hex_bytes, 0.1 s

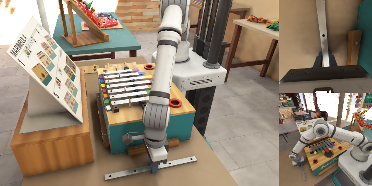R 54 597 470, 0 100 0, -25 0 97, 20. Base. Camera 609, 1 53 85, 100 -1 0

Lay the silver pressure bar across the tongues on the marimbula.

8017FF7EE800800800FF9800800800
